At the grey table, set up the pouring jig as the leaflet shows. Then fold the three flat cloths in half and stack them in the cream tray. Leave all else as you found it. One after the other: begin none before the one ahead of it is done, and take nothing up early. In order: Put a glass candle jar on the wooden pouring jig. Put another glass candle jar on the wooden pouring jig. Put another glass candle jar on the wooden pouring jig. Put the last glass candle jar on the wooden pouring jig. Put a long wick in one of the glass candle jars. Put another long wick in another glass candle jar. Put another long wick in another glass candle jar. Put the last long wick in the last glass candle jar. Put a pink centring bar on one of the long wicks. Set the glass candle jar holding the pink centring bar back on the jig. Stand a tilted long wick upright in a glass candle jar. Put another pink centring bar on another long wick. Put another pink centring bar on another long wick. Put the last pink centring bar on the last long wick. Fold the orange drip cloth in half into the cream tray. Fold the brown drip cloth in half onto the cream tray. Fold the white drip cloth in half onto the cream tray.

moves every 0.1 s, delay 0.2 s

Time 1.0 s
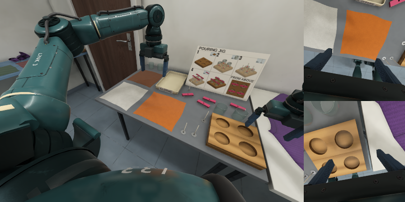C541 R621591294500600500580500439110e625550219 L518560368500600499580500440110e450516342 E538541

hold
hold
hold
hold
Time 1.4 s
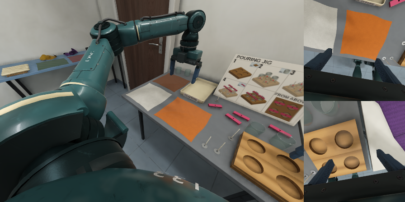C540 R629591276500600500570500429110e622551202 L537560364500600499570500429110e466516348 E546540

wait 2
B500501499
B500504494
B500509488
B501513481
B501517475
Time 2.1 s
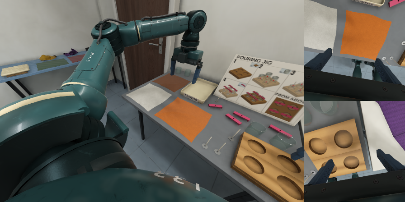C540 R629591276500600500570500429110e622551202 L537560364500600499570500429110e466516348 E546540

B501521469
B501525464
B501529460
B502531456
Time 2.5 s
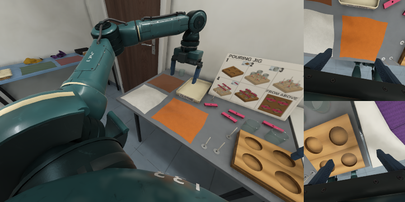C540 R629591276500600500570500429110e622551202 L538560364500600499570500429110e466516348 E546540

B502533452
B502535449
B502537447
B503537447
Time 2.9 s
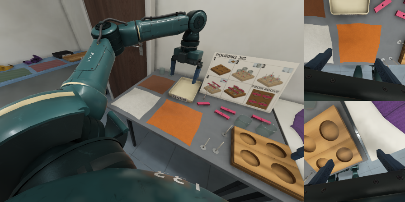C540 R629591276500600500570500429110e622551202 L537560364500600499570500429110e466516348 E546540

B503537447
B503537446
B502536447
B502535450
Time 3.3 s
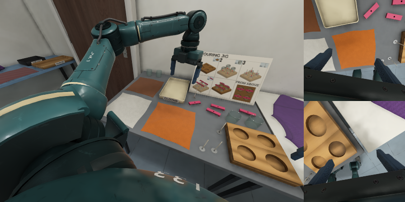C540 R629591276500600500570500429110e622551202 L538560364500600499570500429110e466516348 E546540

B502533453
B502531456
B501527461
B501524466
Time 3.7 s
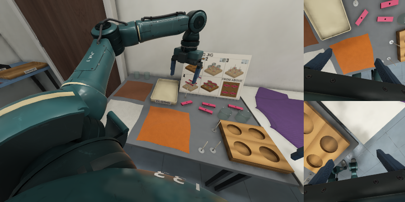C540 R629591276500600500570500429110e622551202 L538560364500600499570500429110e466516348 E546540

B501520471
B501516476
B500512482
B500508489
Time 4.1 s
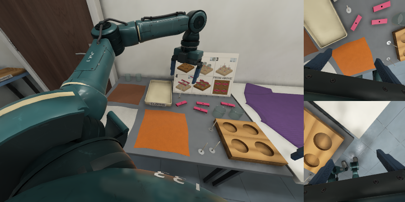C540 R629591276500600500570500429110e622551202 L538560364500600499570500429110e466516348 E546540

B500503495
hold
B500501499
B500503497
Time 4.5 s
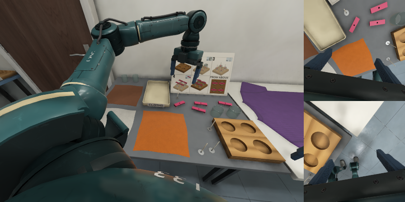C540 R629591276500600500570500429110e622551202 L538560364500600499570500429110e466516348 E546540

B500504495
B500504494
B500505493
B500506492
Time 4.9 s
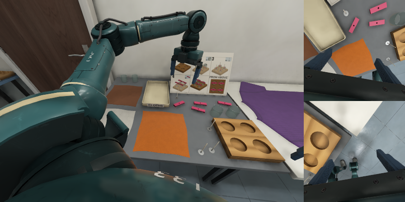C540 R629591276500600500570500429110e622551202 L538560364500600499570500429110e466516348 E546540

B500507491
B500507490
B501508488
B501508487
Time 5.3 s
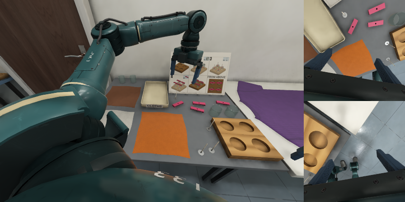C540 R629591276500600500570500429110e622551202 L538560364500600499570500429110e466516348 E546540

B500509487
B500509487
B500510486
B500510485
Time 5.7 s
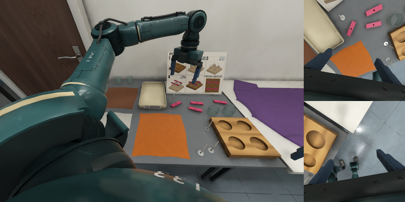C540 R629591276500600500570500429110e622551202 L538560364500600499570500429110e466516348 E546540

B500511485
B501511485
B501511485
B500510485
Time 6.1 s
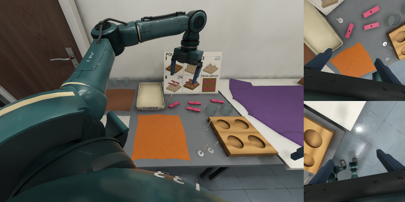C540 R629591276500600500570500429110e622551202 L538560364500600499570500429110e466516348 E546540

B500510485
B500510485
B501510485
B501510486
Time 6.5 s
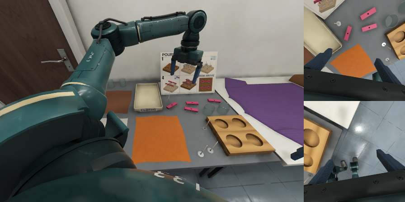C540 R629591276500600500570500429110e622551202 L538560364500600499570500429110e466516348 E546540

B500510486
B500509487
B500508488
B500508489
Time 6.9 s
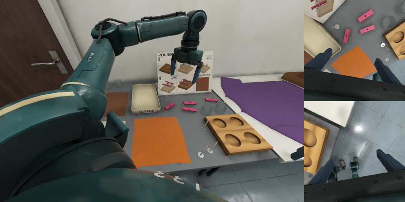C540 R629591276500600500570500429110e622551202 L538560364500600499570500429110e466516348 E546540

B500508490
B500507491
B500505492
B500504493
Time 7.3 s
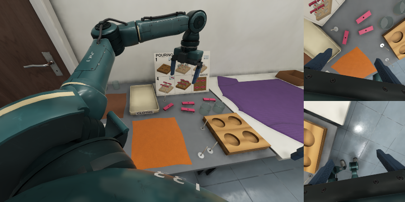C540 R629591276500600500570500429110e622551202 L538560364500600499570500429110e466516348 E546540

B500504494
B500503495
B500502497
B500501498
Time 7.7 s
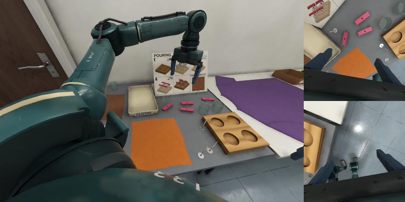C540 R629591276500600500570500429110e622551202 L538560364500600499570499429110e466516348 E546540

hold
hold
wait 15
L492501502501498500500
L484502504501497499500
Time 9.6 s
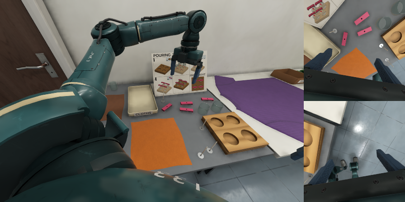C540 R629591276500600500570500429110e622551202 L538560364500600499570500429110e466516348 E546540

L474504506502495499500
L467505508503493499496
L461506509503492499500
L457506510504491498500
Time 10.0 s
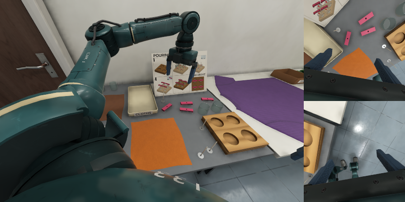C540 R629591276500600500570500429110e622551202 L529561366501600502575501433109e455519348 E546540

L455506511504491498500
L455506511504491499497
L456506510504491499500
L456507510504491499500
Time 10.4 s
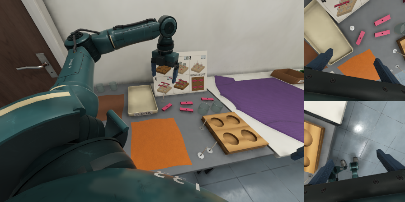C540 R629591276500600500570500429110e622551202 L510564371503600508583502444103e437526345 E546540

L455507511503491499500
L455506511503491499497
L455506511504491499500
L456506510504491499500
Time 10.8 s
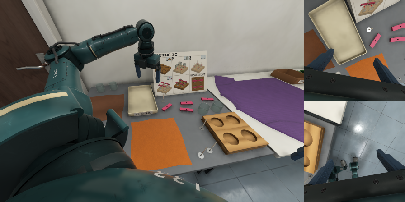C540 R629591276500600500570500429110e622551202 L491567375504599514590503456100e421535338 E546540

L455506510504491499500
L455506511504491498497
L455507511504491498500e481524478
L455506511504490499500
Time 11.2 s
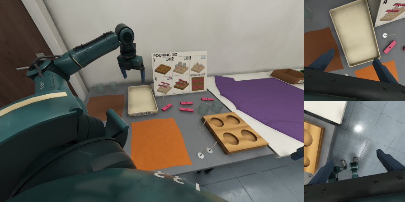C540 R629591276500600500570500429110e622551202 L471570379504598521595503469097e409544328 E546540

L456506510504491499500
L455507510504491499497
L455507511504491499500
L455506511504490499500
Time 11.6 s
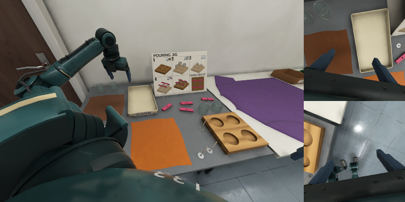C540 R629591276500600500570500429110e622551202 L451573383503596527598502483094e403553319 E546540

L458506512505490499500e493514484
L460508514505490499497e496513488
L461511518504491499500e497508491
L463513523503493500500e499502497
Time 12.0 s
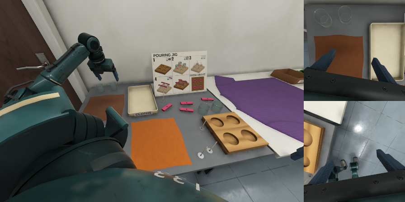C540 R629591276500600500570500429110e622551202 L432575388501594533600500497091e399558312 E546540

L465516526503494501500e500499501
L468516529503494501497e502498504
L468517530504494501500
L469517530504494501500
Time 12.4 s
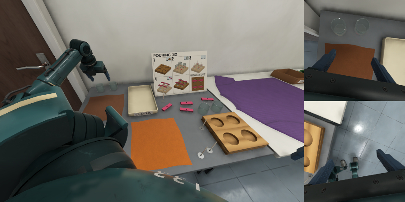C540 R629591276500600500570500429110e622551202 L416582398497593537600500508088e400559312 E546540

L473515526503494501500
L478511522503495500500
L484508517503497500500
L489506512502498500500
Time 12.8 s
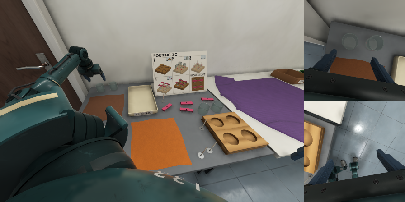C540 R629591276500600500570500429110e622551202 L403589410493591541599500517088e401556316 E546540

L495502506
L499500502501499501500
hold
L500500500500500500500
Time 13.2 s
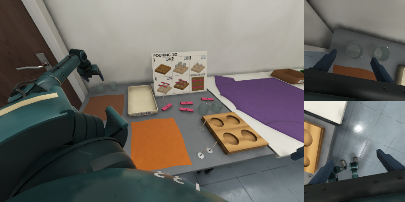C540 R629591276500600500570500429110e622551202 L399591414492590542598500520088e402555317 E546540

hold
hold
L501500500
hold
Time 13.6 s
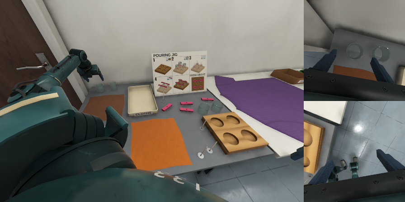C540 R629591276500600500570500429110e622551202 L399591414491590543598500520088e402555317 E546540

L500503500500500500497
L500508501e501504501
L500514503500500500495e502505501
L501519505
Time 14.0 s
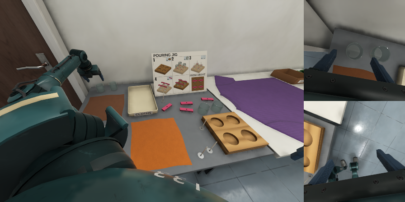C540 R629591276500600500570500429110e622551202 L399593414491590543598500520085e402555317 E546540

L501524506500500500497
L500527507
L500526509
L499522509
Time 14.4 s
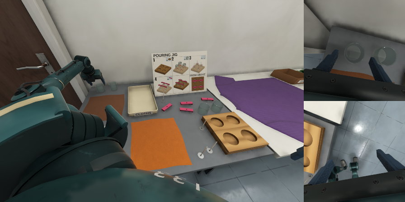C540 R629591276500600500570500429110e622551202 L399603417491590542598500520080e403555319 E546540

L499516507
L499511505
L499507504
hold
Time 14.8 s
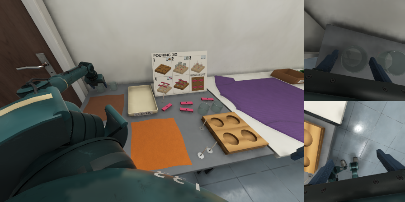C540 R629591276500600500570500429110e622551202 L399611420491590543598500520080e405553322 E546540

hold
hold
L500500500500500500495
hold
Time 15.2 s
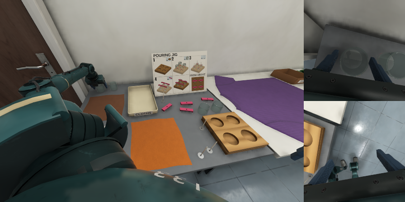C540 R629591276500600500570500429110e622551202 L399611420491590543598500520080e406553323 E546540

L500500500500500500495
hold
L500500500500500500495
hold
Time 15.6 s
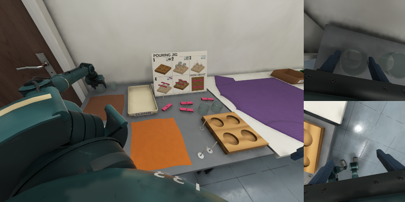C540 R629591276500600500570500429110e622551202 L399611421491590543598500520070e406553323 E546540

L500500500500500500495
hold
L500500500500500500495
hold
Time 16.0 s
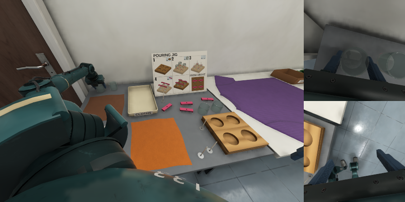C540 R629591276500600500570500429110e622551202 L399611421491590543598500520061e406553323 E546540

hold
hold
L500500500500500500495
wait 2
L501493497
L502483493
L503473490e493507488
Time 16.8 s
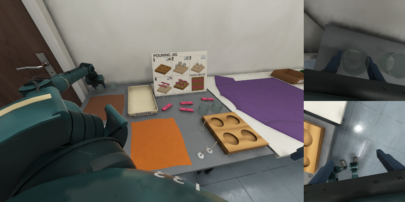C540 R629591276500600500570500429110e622551202 L399610420491590543598500520059e405553322 E546540

L505466487e493507488
L515465484500501500500e493505489
L526469482500503500500e494505490
L535477482500507500500e496505493
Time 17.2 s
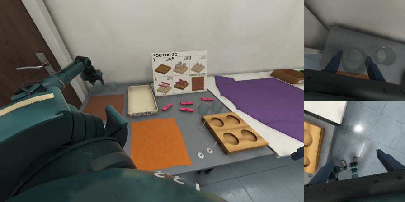C540 R629591276500600500570500429110e622551202 L402597414492590543598500519059e402556317 E546540

L541485483499510500500e497504493
L546488483499510499500e498501496
L548489483500510499500e499501498
L548489482500510500500e501499502
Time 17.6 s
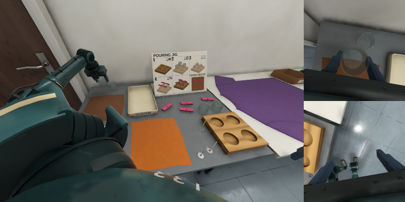C540 R629591276500600500570500429110e622551202 L419589407497590544600500507059e401558314 E546540

L548489482499510500500e502498504
L549488482499510500500e503495507
L549488482500510499500e504495508
L548488482500509499500e505493510
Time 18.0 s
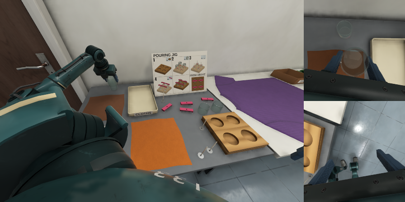C540 R629591276500600500570500429110e622551202 L440583400503590544600500493059e401557315 E546540

L548489482499509500500e507491513
L547491481499509500500
L547491481500509499500
L547495481500510500500
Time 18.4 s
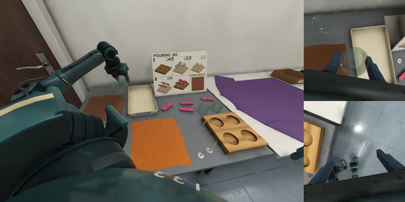C540 R629591276500600500570500429110e622551202 L461579392509590543598500479059e404553320 E546540

L548498481500511500500
L548500480500512500500
L548500480500511500500
L548500480500510500500
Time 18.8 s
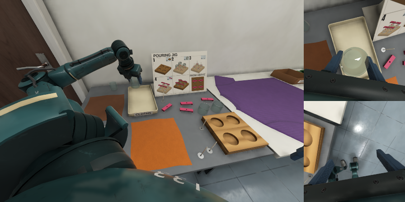C540 R629591276500600500570500429110e622551202 L481578384515590541593500464059e409546327 E546540

L548500480499511499500
L547501480499511499500
L547500480500510500500
L547500480500510500500e532476518
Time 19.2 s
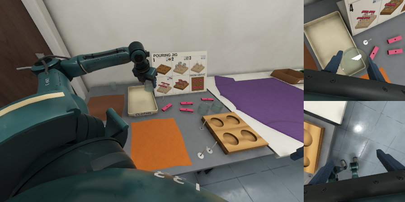C540 R629591276500600500570500429110e622551202 L502578375522590537587500450059e419537336 E546540

L547500480500511499500e533475515
L547499480500511499500e535478514
L547500479500510500500
L547501480500510500500
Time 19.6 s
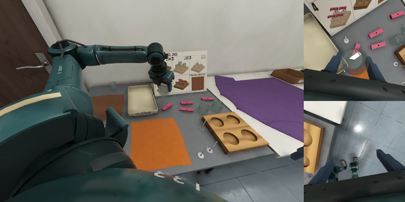C540 R629591276500600500570500429110e622551202 L523578367527590534578500437059e434527344 E546540

L547500480500510499500
L547500480500511499500
L547500480500511500500e543489504
L547500480500510500500e545489501
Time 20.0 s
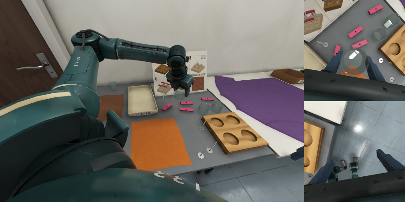C540 R629591276500600500570500429110e622551202 L544578358532590529567500426059e452521348 E546540

L546500479500510500500e543492499
L541501482500511499500e537497498
L537503483500512499500e533500497
L538508482500509499500e535503496
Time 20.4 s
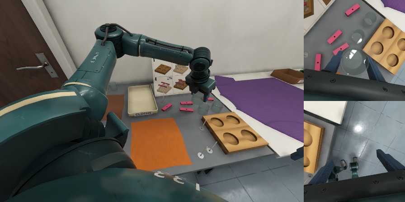C540 R629591276500600500570500429110e622551202 L564579350536590523555500416059e471518348 E546540

L540514479500506500500e541505493
L539521478500506500500e541510492
L534526480500506500500e536513492
L524529486500504499500e526514494
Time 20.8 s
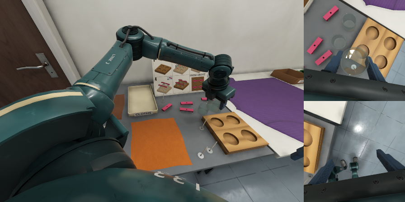C540 R629591276500600500570500429110e622551202 L581585341538590519544500410059e488520346 E546540

L513529493
L504525498
L500518500
L499509500
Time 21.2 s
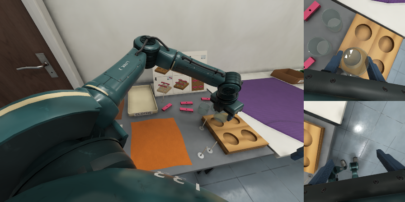C540 R629591276500600500570500429110e622551202 L588597337540590518541500409059e497526344 E546540

hold
L500500500
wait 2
L500501501
L501502501
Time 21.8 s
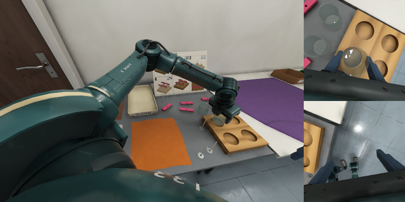C540 R629591276500600500570500429110e622551202 L588599337540590518541500409059e497528344 E546540

L502504501
L502504501
L501504502
L500503501
